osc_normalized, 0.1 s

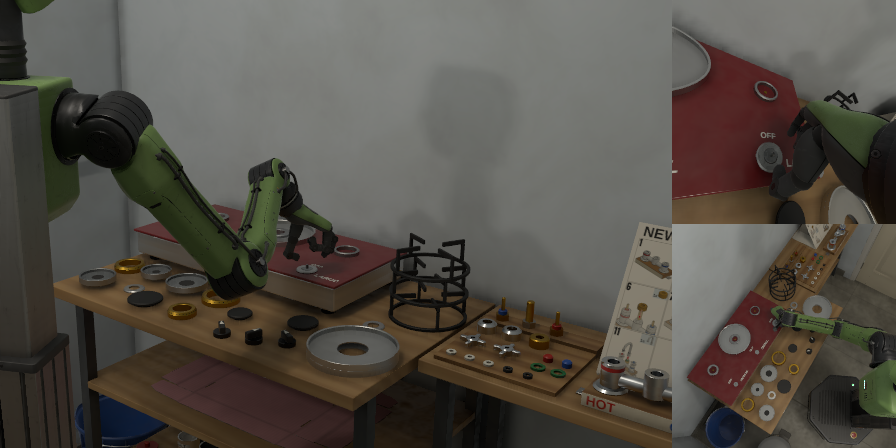R 526 -399 906, -1 1 -100, 58 -82 -2, 33, tips 16 14 109, 16 80 110, 6 43 72, -10 41 64. Base. Camera -1250 -767 1559, 94 17 -30, 18 -98 2

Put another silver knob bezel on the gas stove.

[-0.037, -0.075, 0.008, 0.000, -0.001, -0.112, 0.32, 0.000, 0.000, 0.000, 0.000, 0.000, 0.000, 0.000, 0.000, 0.000, 0.000, 0.000, 0.000, 0.000, 0.000, 0.000]
